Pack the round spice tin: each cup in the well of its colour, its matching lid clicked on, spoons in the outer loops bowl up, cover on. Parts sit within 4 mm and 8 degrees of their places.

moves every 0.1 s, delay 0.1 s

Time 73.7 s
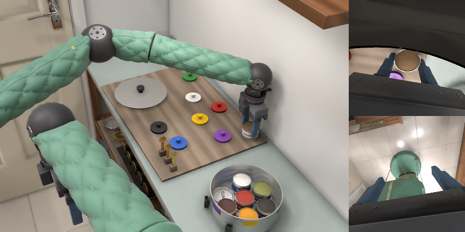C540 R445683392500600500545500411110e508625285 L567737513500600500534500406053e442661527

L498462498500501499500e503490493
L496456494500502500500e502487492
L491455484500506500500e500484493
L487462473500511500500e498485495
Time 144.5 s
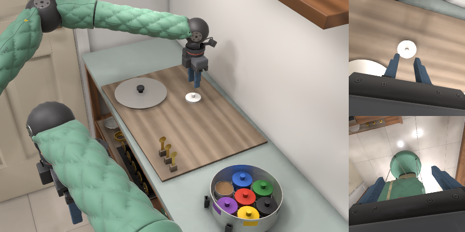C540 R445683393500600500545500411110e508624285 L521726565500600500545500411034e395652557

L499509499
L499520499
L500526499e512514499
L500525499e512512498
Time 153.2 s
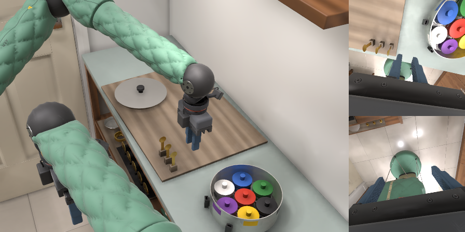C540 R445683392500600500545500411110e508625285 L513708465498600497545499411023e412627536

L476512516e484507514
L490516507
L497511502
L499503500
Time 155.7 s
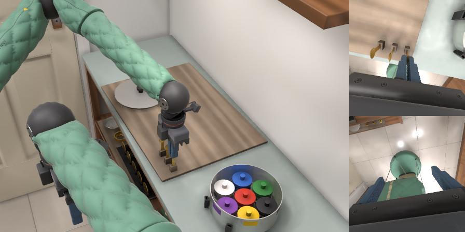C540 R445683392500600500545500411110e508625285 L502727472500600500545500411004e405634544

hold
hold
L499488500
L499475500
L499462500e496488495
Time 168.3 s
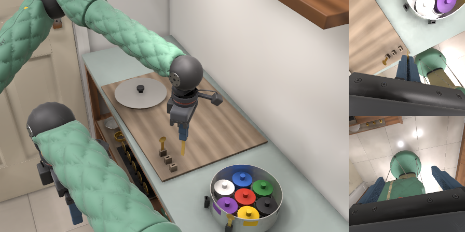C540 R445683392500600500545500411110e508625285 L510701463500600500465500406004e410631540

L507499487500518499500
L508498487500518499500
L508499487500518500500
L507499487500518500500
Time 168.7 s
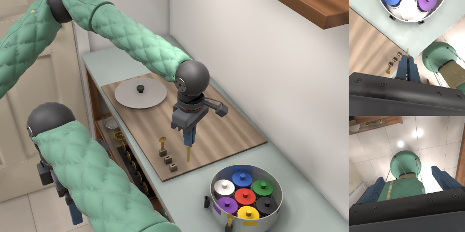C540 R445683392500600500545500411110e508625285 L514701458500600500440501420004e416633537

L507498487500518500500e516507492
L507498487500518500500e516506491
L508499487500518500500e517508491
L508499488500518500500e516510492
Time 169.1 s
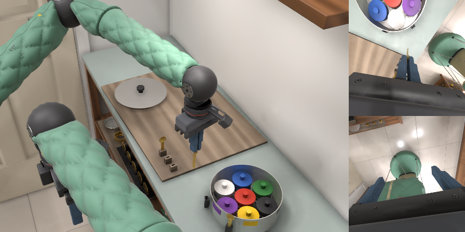C540 R445683392500600500545500411110e508625285 L517701452500600500421500439004e422635534

L508499487500518499500e516510492
L507499488500518499500e515510492
L507499487499518500500e516510491
L507500487499518500500
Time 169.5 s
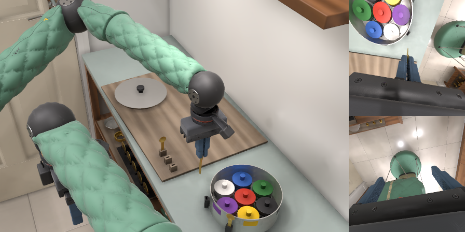C540 R445683392500600500545500411110e508625285 L521701446500600501407501463004e427638530

L507502488500517500500
L507507489500517500500
L506512490500515499500
L504516494500510499500e512513495
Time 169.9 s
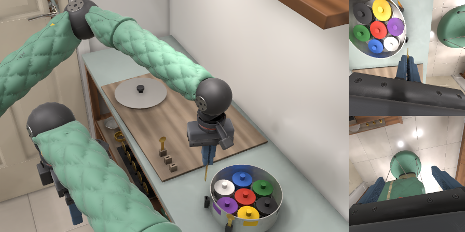C540 R445683392500600500545500411110e508625285 L525703440500600500401500489004e433642527

L501516497500505500500e509510496
L499509499500502500500
hold
L499498500
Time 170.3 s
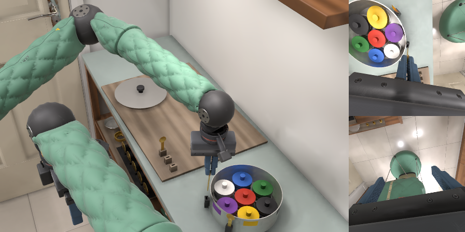C540 R445683392500600500545500411110e508625285 L527710438500600500400500499004e436645526

hold
L498500500
L498507500499500499500
L498515501499500498500
L497517501499500498500
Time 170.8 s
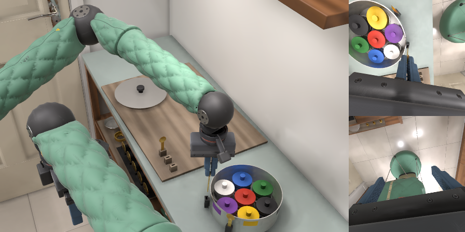C540 R445683392500600500545500411110e508625285 L527711438501600500400501499004e436646526

L497514500
L498510500499500499500
L499507501
L499505501
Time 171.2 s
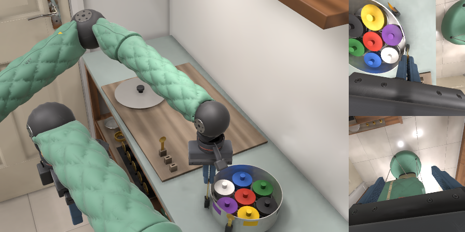C540 R445683392500600500545500411110e508625285 L526719438503600498400503500004e436650529

L499506501e504504498
L499507500
hold
hold
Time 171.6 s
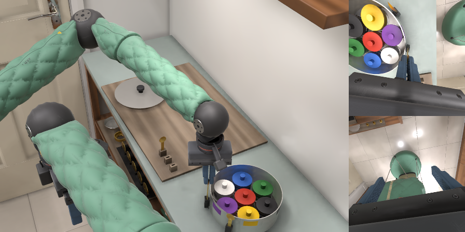C540 R445683392500600500545500411110e508624285 L526719438503600498400503499004e436650528

hold
L498500501
L498493501
L499484501
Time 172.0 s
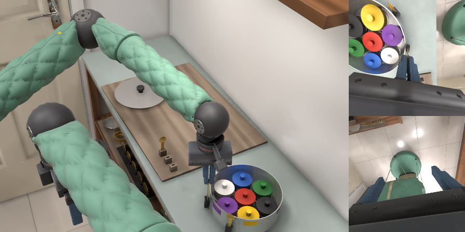C540 R445684392500600500545500411110e509625285 L526719438503600498400503500004e436650528

L498477500
L497479500
L498485500
L499492500e503498496
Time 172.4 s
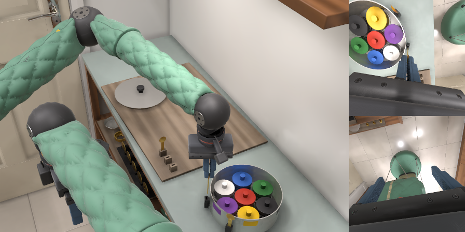C540 R445683392500600500545500411110e508624285 L526711438503600498400503500004e435647528

hold
hold
hold
hold
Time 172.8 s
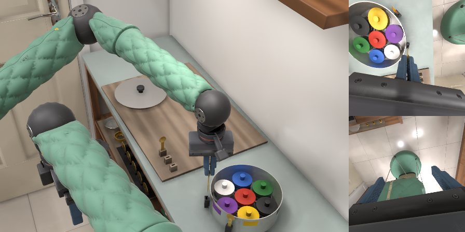C540 R445683392500600500545500411110e508624285 L526710438503600498400503500004e435645528

hold
L498498501
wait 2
L499499501
hold
L498500501
L498507500
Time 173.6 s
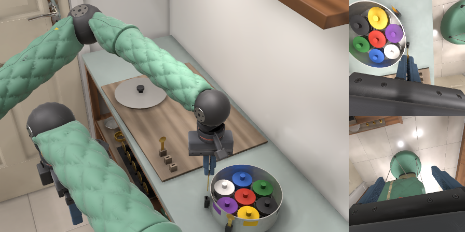C540 R445683392500600500545500411110e508624285 L526710439503600498400503500004e434645528

L499514500
L499517500
L499515500
L499510500
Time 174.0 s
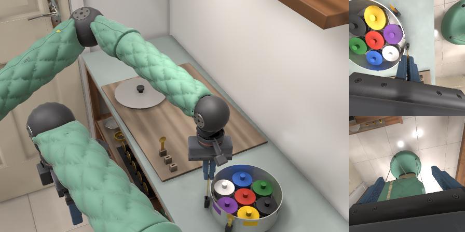C540 R445683392500600500545500411110e508624285 L526715439503600498400503500004e435648528

L498507500
L498505501e504503497
L499505501e504503497
L499502500500499500500e504505498
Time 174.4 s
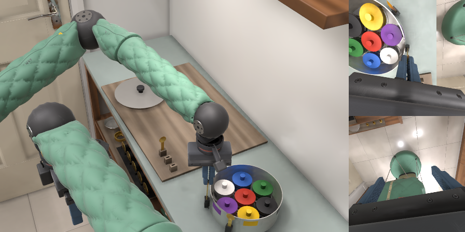C540 R445683392500600500545500411110e508624285 L526720439503600498400503499004e436650529

hold
hold
hold
L498505500
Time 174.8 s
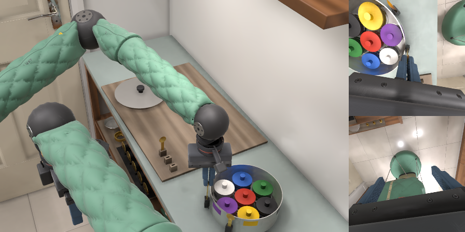C540 R445683392500600500545500411110e508625285 L526721439503600498400503499004e436650528

L498512500
L499514500
L499512501
hold
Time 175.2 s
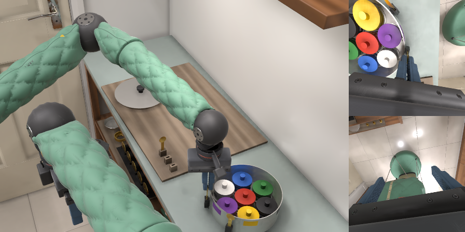C540 R445683392500600500545500411110e508625285 L526726438503600498400503499004e437653529

L498502500500500500513
hold
hold
hold
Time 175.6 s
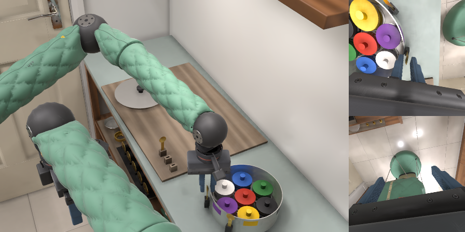C540 R445683392500600500545500411110e508625285 L526727438503600498400503499017e437654529

L499496501
L499486501
L498474502500501500500e498490498
L493462508500505500500e492486502
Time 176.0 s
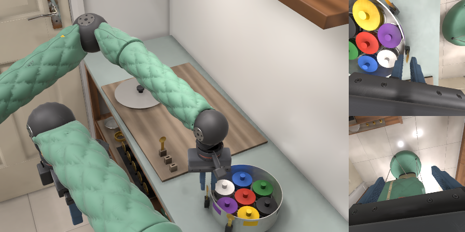C540 R445683392500600500545500411110e508625285 L526724439503600498400503499017e437653529

L488458516501510500500e486488508
L483466524501515500500e481495515
L481481528501517500500e480503519
L480491530500518500500e479507521
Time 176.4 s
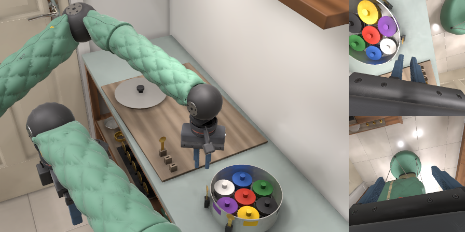C540 R445683392500600500545500411110e508625285 L521709446502600499401503516017e429647533

L480496531500519500506
L480498530501519500500
L479499530501519501500
L480499530501519501500e478511519
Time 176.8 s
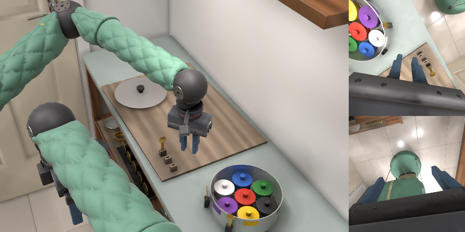C540 R445683392500600500545500411110e508625285 L511708461502600499412502547023e416651545

L479499530501519500500e476509518
L479498530501519500500e476509517
L479499530500518501500e476512517
L480499530500518501500e477513516
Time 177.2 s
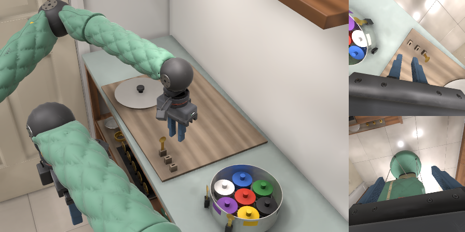C540 R445683392500600500545500411110e508625285 L503708473501600500427501568023e406653552

L480500530501519501500e476511515
L481502529501518500500
L483506525500516500500
L488512516500511501500
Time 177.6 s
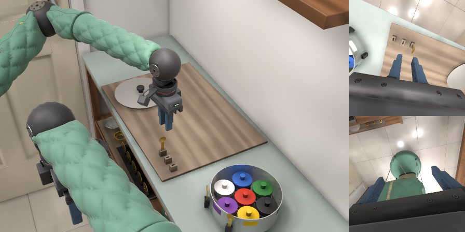C540 R445683392500600500545500411110e508625285 L495709486501600500447501585023e394657559

L494515508500505500500
L498510502501502500500
L499502500
L499498499500500500500
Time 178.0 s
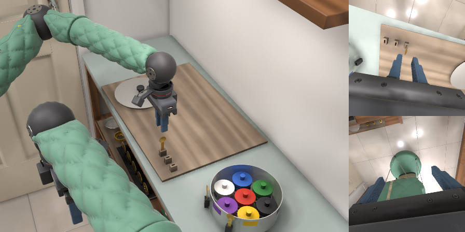C540 R445683393500600500545500411110e508625285 L493714489500600500455500589023e390662562

L499498499
hold
hold
L500499499
L501499498
